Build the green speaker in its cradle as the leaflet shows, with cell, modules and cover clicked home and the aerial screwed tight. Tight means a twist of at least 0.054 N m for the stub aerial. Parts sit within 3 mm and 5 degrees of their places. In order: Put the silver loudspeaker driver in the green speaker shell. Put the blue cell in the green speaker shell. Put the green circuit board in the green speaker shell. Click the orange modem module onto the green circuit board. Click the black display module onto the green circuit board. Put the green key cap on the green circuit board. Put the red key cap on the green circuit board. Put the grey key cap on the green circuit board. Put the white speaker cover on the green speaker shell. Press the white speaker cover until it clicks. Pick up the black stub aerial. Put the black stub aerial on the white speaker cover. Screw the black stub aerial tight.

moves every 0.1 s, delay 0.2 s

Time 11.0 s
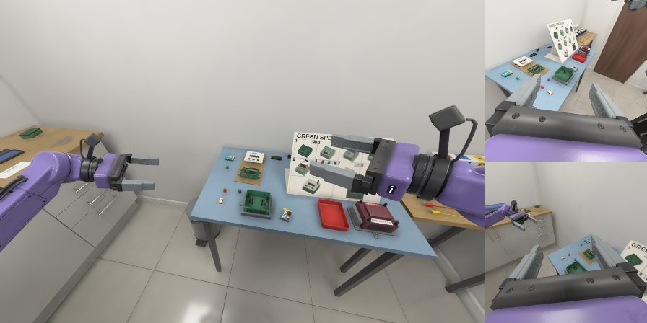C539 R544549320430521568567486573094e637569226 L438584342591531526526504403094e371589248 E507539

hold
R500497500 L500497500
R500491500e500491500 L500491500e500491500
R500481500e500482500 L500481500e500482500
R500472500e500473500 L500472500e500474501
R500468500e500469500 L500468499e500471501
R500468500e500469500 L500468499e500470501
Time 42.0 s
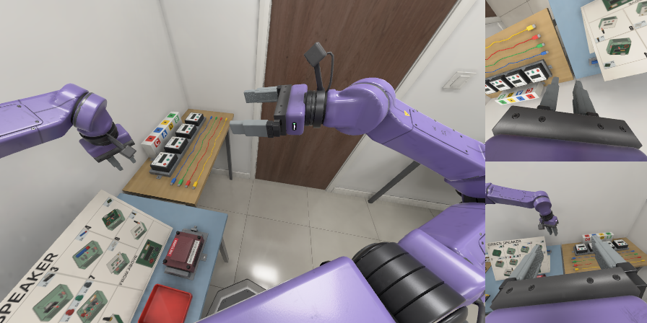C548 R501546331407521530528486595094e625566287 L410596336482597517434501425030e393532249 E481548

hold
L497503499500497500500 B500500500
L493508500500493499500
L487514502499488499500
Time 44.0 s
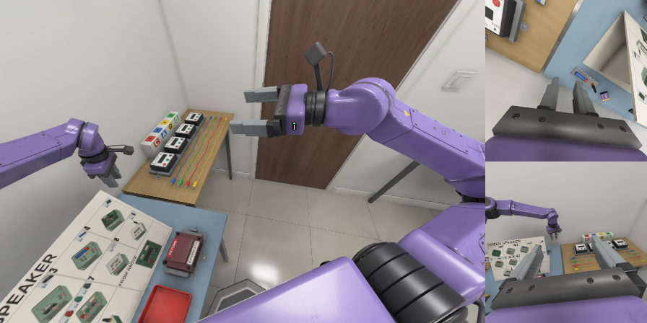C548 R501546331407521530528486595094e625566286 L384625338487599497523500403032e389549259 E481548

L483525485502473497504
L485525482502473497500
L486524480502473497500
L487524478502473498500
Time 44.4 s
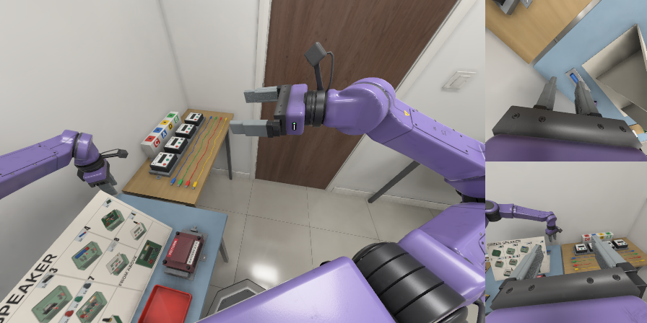C548 R501546331407521530528486595094e625566286 L378633335492600495550500414037e386554257 E481548

L488523476502473498500
L489523475502473498500
L490522475503472498500
L490522475503473498500
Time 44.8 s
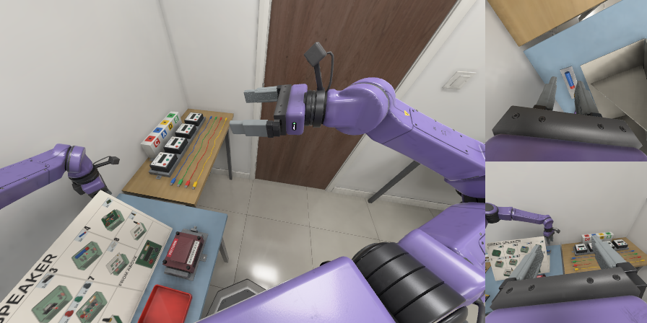C548 R501546331407521530528486595094e625566287 L374641329496600496573500431037e382557252 E481548

L490522476503474498500
L491524478503477499500
L493526482502480499500
L495525486501485499500
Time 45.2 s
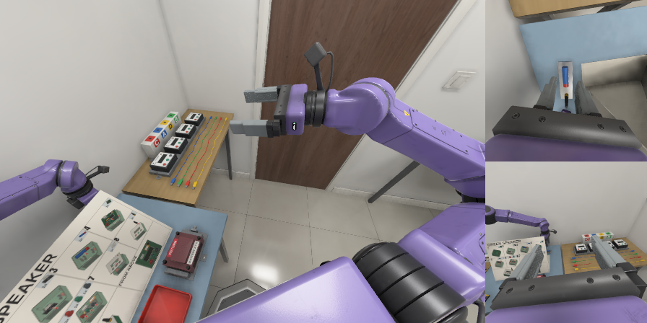C548 R501546331407521530528486595094e625566287 L371648321499600498589500455037e378560245 E481548

L497523491501490499500
L498518494
L499513497
L499508499
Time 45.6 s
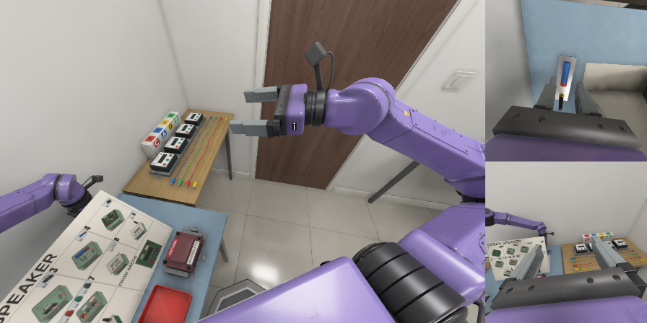C548 R501546331407521530528486595094e625566287 L369655316500600500596500472037e375563242 E481548

hold
L500502500
hold
hold
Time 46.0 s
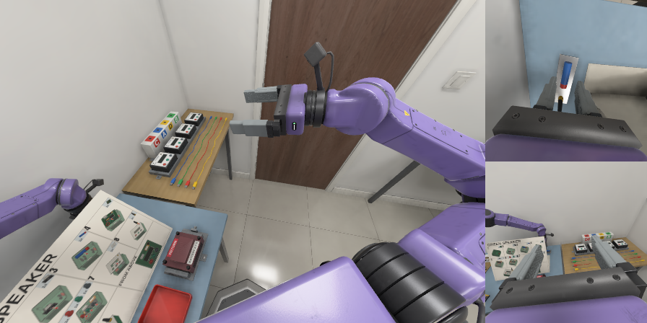C548 R501546331407521530528486595094e625566287 L368659316500600500597500474037e375565242 E481548

hold
L500504500
L500508500
L500514500
L500519500
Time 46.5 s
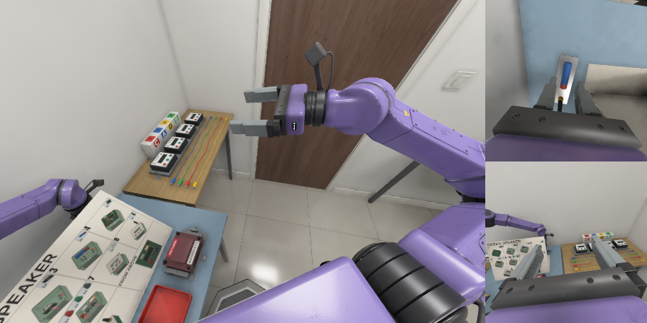C548 R501546331407521530528486595094e625566287 L368659315500600500597500474037e375565242 E481548

L500522500500501501500
L499523500
L499520500
L500517500
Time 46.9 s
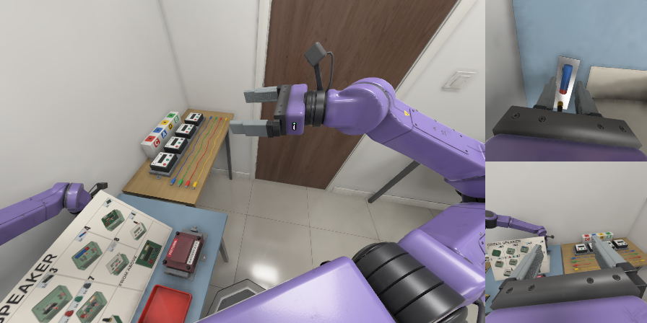C548 R501546331407521530528486595094e625566287 L368665316500600500596500473037e376567243 E481548

L500512500
L500507500
L500504500
hold
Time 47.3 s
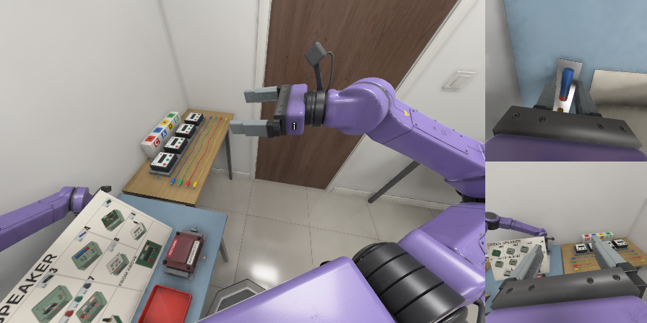C548 R501546331407521530528486595094e625566287 L368670316499600500596501473037e376570245 E481548

hold
hold
hold
L500500500500500500463
hold
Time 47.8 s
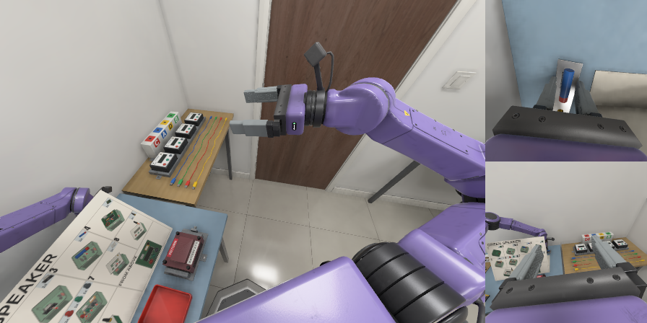C548 R501546331407521530528486595094e625566287 L368671316499600500596501473037e376570245 E481548

hold
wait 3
L500494500
L500488500
L500476500
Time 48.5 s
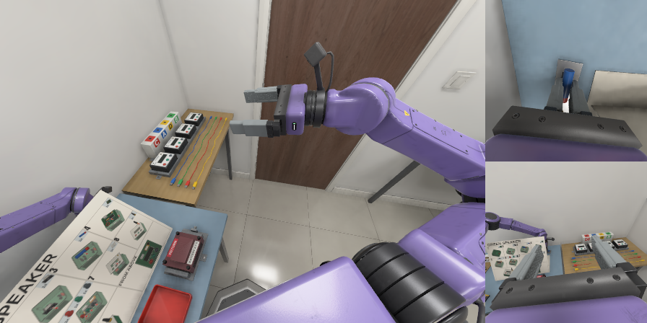C548 R501546331407521530528486595094e625566287 L368671316499600500596501473016e376570245 E481548

L500465500
L500452500
L500442500
L500434499
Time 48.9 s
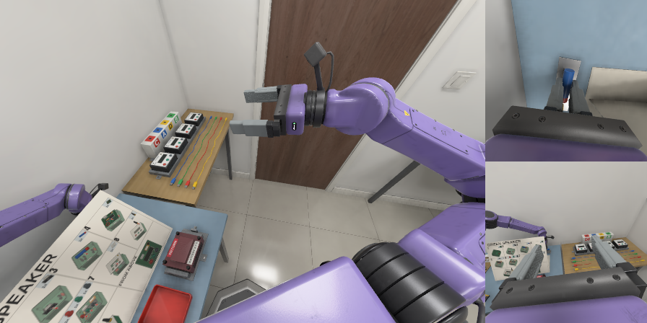C548 R501546331407521530528486595094e625566286 L368664316499600500596501473016e376567243 E481548

L500429500
L500427500
L500426500
L500425500
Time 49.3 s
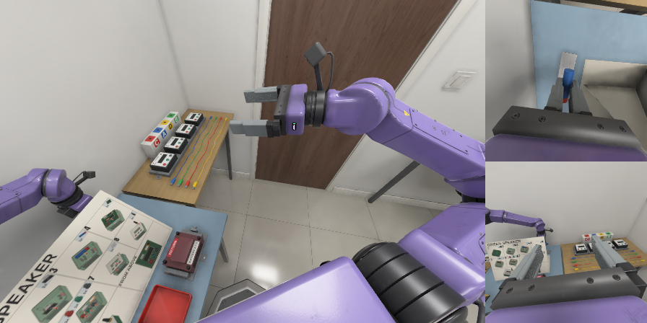C548 R501546331407521530528486595094e625566287 L368644316499600501596501473016e375560238 E481548

L501425499
L501425500
L500426500
L500434500
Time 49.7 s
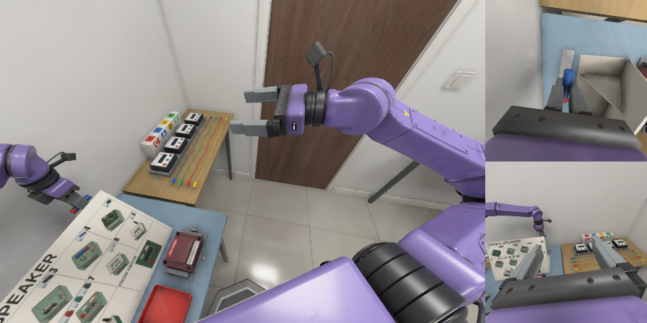C548 R501546331407521530528486595094e625566287 L368622316499600501596501473016e376552234 E481548

L500443500
L501458500
L500470500
L500483500
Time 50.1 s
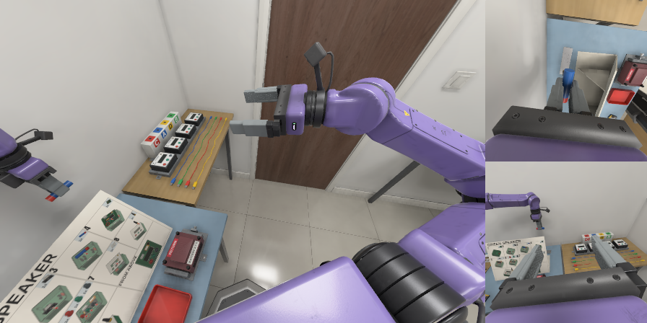C548 R501546331407521530528486595094e625566287 L368602316499600500596501473016e378544232 E481548

hold
hold
hold
hold
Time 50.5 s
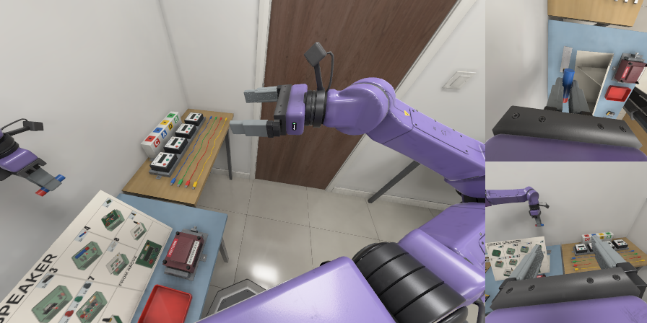C548 R501546331407521530528486595094e625566287 L368596316499600500596501473016e380541232 E481548

B498500501
B490500504
B479500509
B468500515
B458499519
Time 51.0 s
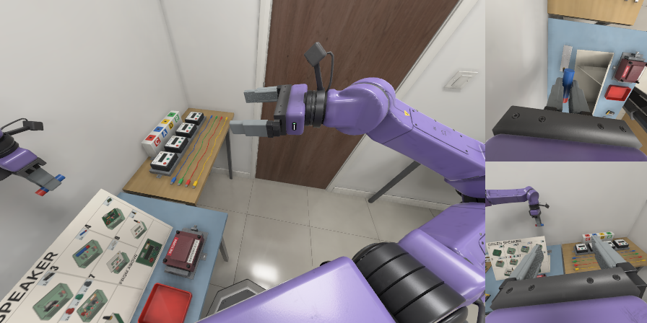C548 R501546330407521530528487595094e625566286 L368596315500600500596500473016e380541232 E481548

B449499523
L500498496 B442499526
B437498528
B433498531
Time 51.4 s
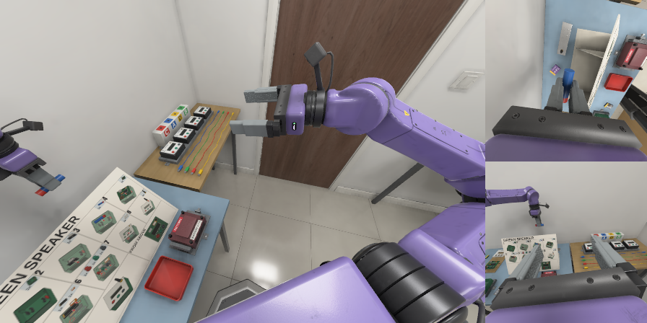C548 R501546331407521530528486595094e625566288 L368596316500600500596500473016e379541236 E481548

B430498531
R500499498 B430498530
L501499499 B431498531
B435498529
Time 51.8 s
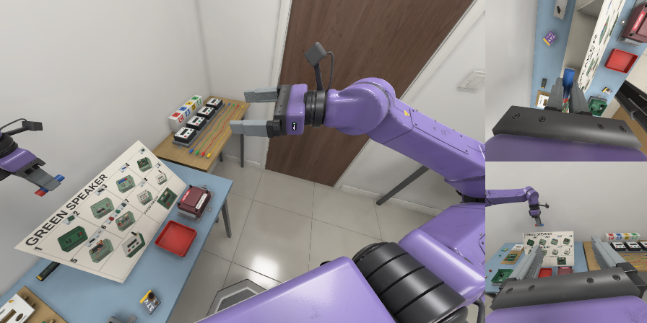C548 R501546331407521530528486595094e625566289 L368596315500600500596500473016e379541237 E481548

B440498527
B448499524
B456499519
B465499515
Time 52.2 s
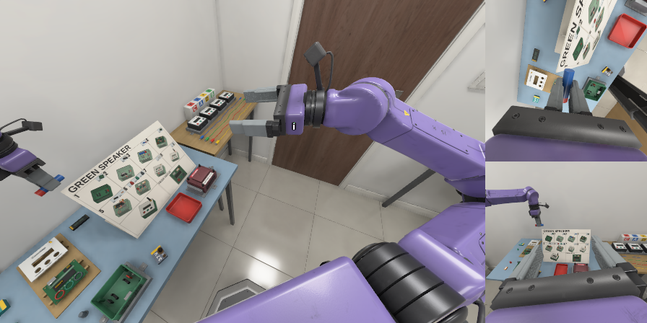C548 R501546331407521530528486595094e624566289 L368596316499600500596501473016e379541237 E481548

R501501504 L501501504 B475499511
B487500505
B496500504
B501500514
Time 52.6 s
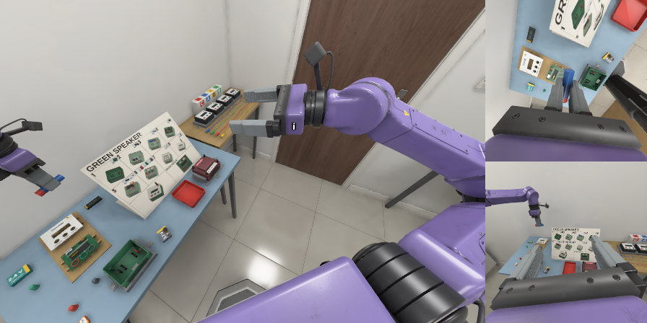C548 R501546331407521530528486595094e624566288 L368596316499600501596501473016e379541234 E481548

R499502504 B502500530
L498500499 B502500546
R496499496 L497500496 B501500558
L497500495 B501500566
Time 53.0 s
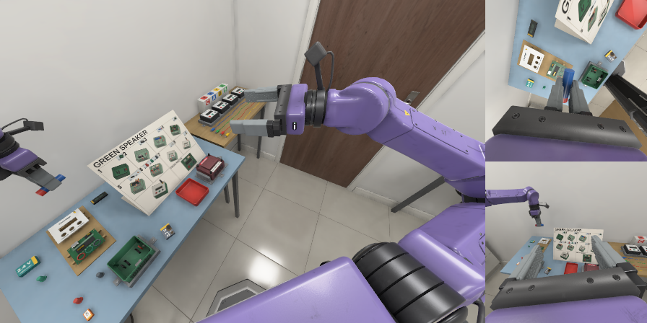C548 R501546331407521530528487595094e625566283 L368596315499600500596501473016e380541233 E481548

B502500573
L500500499500499500500 B502500576
B502500576
B502500573
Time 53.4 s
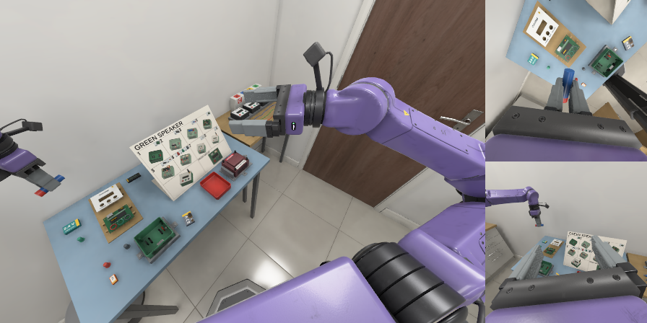C548 R501546331407521530528486595094e627566283 L368596315500600500596501473016e380541236 E481548

L500499499500500500500 B502500567
B502500558
B501500545
B501500532
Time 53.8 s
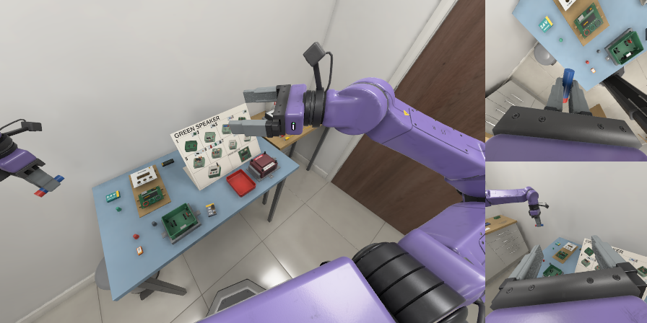C548 R501546331407521530528486595094e627566284 L368596315500600500596500474016e380541234 E481548

R503500501 L502499502 B501500516
R503500500 L503499502
hold
hold
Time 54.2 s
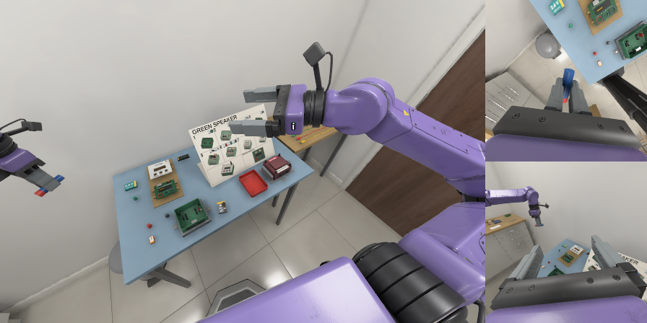C548 R501546331407521530528486595094e625566287 L368596315500600500596500473016e380541232 E481548

hold
hold
hold
hold
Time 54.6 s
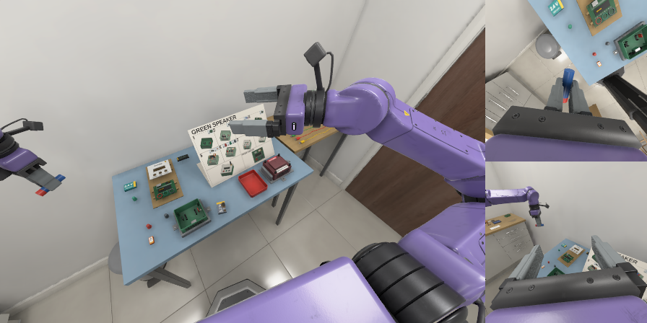C548 R501546331407521530528486595094e625566287 L368596316499600500596501473016e380541232 E481548

hold
L504502501500497500500
L508505501500493500500
L514509502500488500500
L519513502500484500500
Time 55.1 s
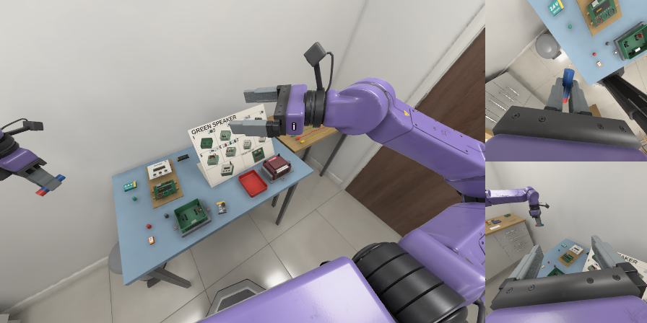C548 R501546331407521530528486595094e625566286 L368596316500600500597500474016e380541232 E481548

L523516503500480500500
L527519504500476500500
L529520504500474500500
L530520505500473500500
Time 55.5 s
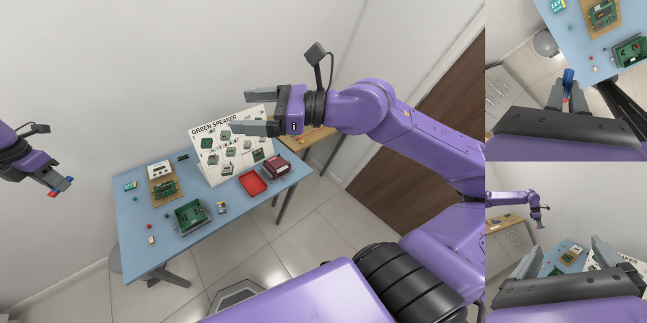C548 R501546331407521530528486595094e625566287 L374600317499600500600501491016e379543233 E481548

L530521504500473500500
L531521504501473500500
L531521504501474499500
L531520504501473499500
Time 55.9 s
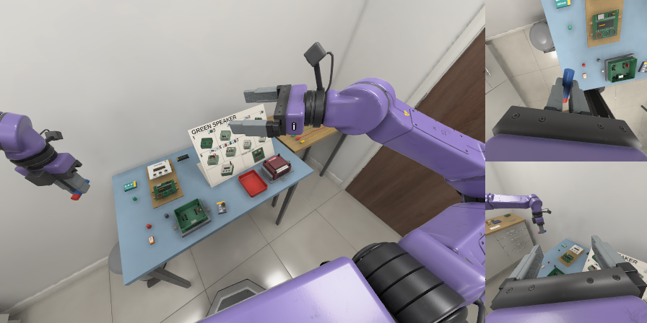C548 R501546331407521530528486595094e625566287 L383607318499600499598501520016e379544235 E481548

L530521504500473499500
L530521504500473500500
L530521505500473500500
L530521505500473500500
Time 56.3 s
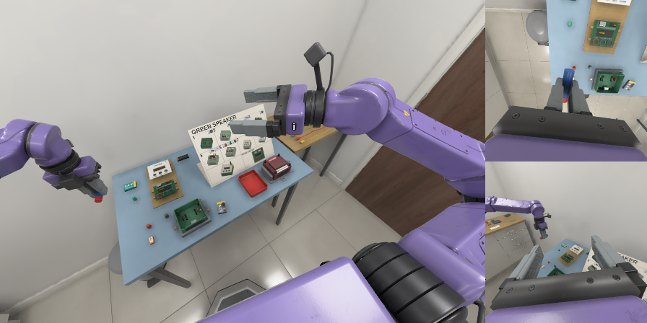C548 R501546331407521530528486595094e625566287 L391612319500600500590500543016e379545237 E481548

L531521504500473500500
L531520504500473500500
L531521504500473500500
L530521504500473500500
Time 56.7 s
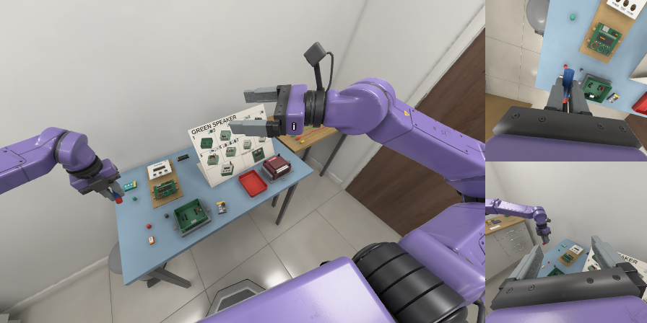C548 R501546331407521530528486595094e625566287 L400619320500600499574501567016e380546241 E481548

L530521505501473499500
L530521505501473499500
L530521504501473500500
L531521504500474500500
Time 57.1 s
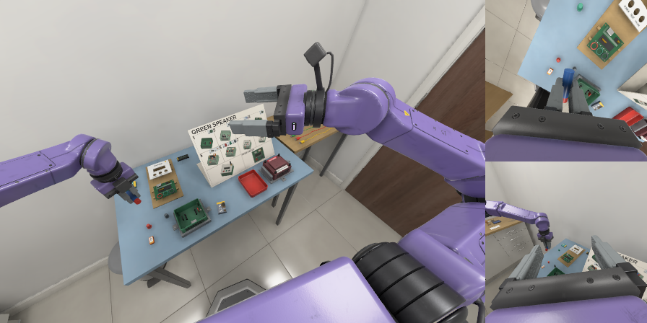C548 R501546331407521530528486595094e625566287 L410625322499600499553501585016e382548246 E481548

L531520504500473500500
L531521504500473500500
L530521504500473500500
L530521505500473500500
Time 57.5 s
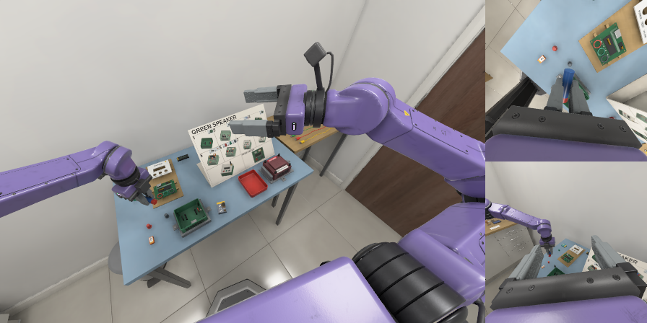C548 R501546331407521530528486595094e625566287 L420633323500600500523500597016e385551254 E481548

L530521505501473500500
L530521504501473499500
L530520504501473499500
L530521504500474499500
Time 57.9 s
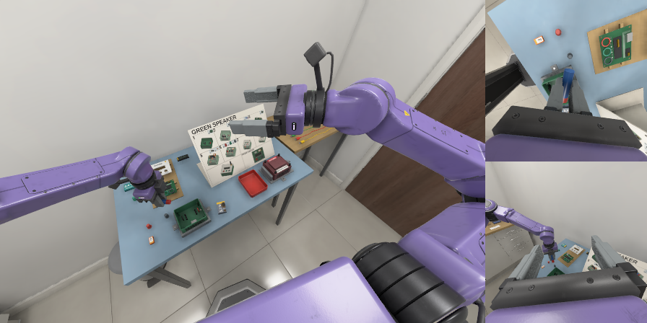C548 R501546331407521530528486595094e625566287 L429639325499600500495500600016e388553260 E481548

L529521504500474500500
L528522504500475500500
L525523503500478500500
L521524503500482500500
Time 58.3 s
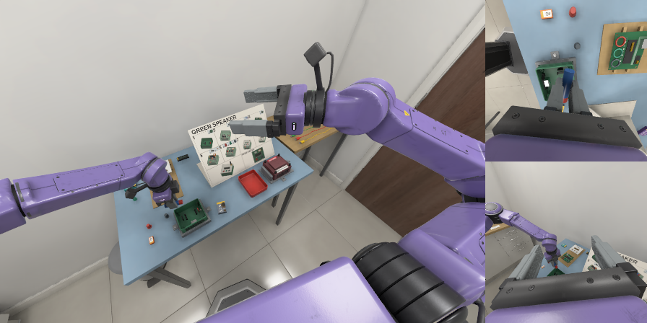C548 R501546331407521530528486595094e625566287 L437645326500600500471500596016e391556264 E481548

L515524502500486500500
L511522501500491500500
L506517501
L503512500
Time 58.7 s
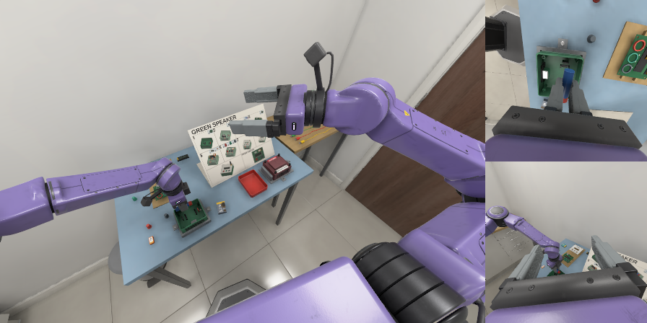C548 R501546331407521530528486595094e625566287 L444652327500600499451500587016e395561270 E481548

L501507500
L501504500501499500500
hold
L500500500
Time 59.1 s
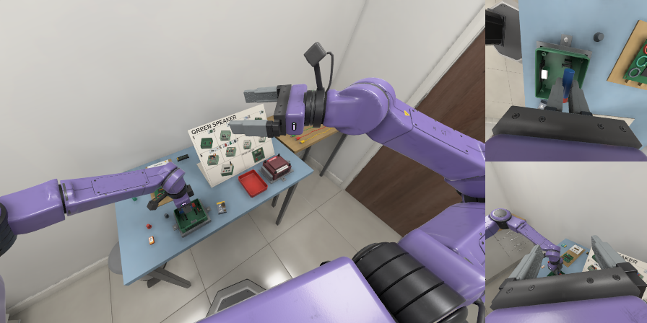C548 R501546331407521530528486595094e625566286 L446657327500600499448500585016e396563271 E481548

L500500500500500500500
hold
hold
hold
L500502499
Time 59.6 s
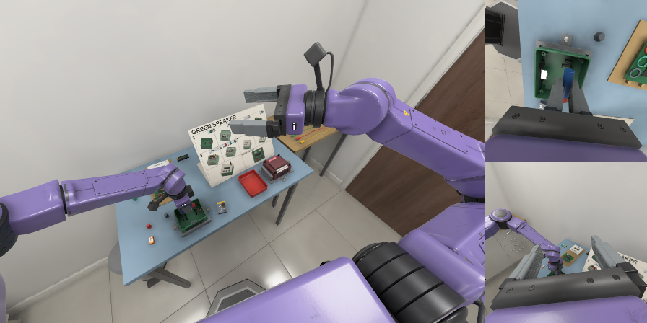C548 R501546331407521530528486595094e625566287 L446657327500600500447500585016e397564271 E481548

L500504499500500499500
L500508499
L500512499
L500515499501500499500
L500518499
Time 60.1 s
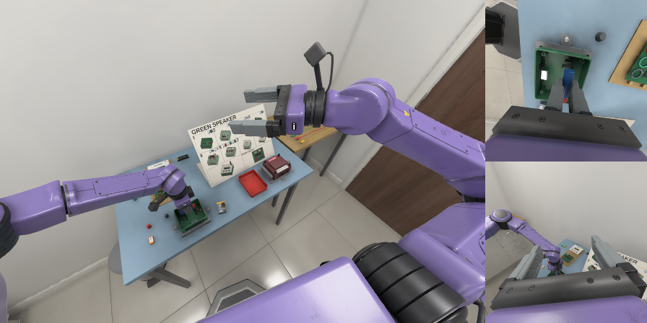C548 R501546331407521530528486595094e625566287 L446658327500600500447500585016e396564271 E481548

L500518499
L500518499
L500518499
L501517500
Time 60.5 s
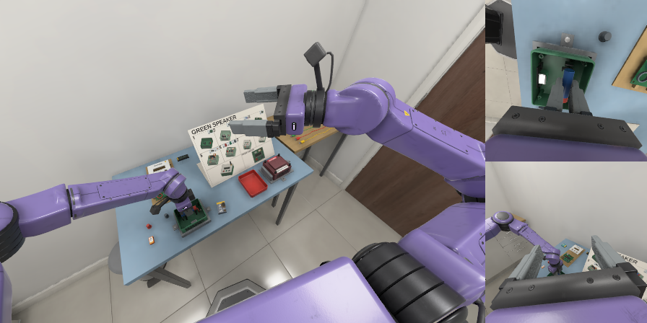C548 R501546331407521530528486595094e625566287 L446663327501600501447500585016e396567272 E481548

L500516500
L500515500
L500516499
L500514500
